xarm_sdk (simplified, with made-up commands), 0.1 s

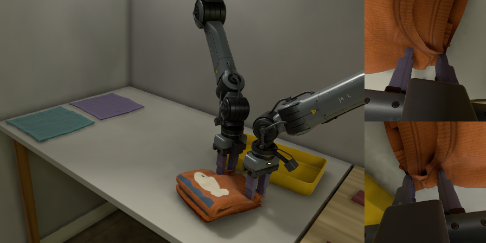R 89 -78 43, 2 0 -100, 100 -3 2, 35. L 93 57 44, 3 0 -100, -100 3 -3, 36. Base. Camera 757 597 612, -53 -74 -40, -83 56 6
right.set_servo_cartesian([89.4, -77.7, 43.5, 178.7, 0.1, 88.2])
right.set_gripper_position(319)
left.set_servo_cartesian([93.5, 57.2, 43.6, -178.5, -0.1, -91.8])
left.set_gripper_position(324)
base.move(0.0, 0.0, 0.0)

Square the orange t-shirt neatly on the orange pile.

right.set_servo_cartesian([87.8, -78.4, 41.4, 174.2, 0.2, 88.2])
left.set_servo_cartesian([92.7, 58.0, 41.7, -174.0, 0.0, -91.7])
left.set_gripper_position(329)
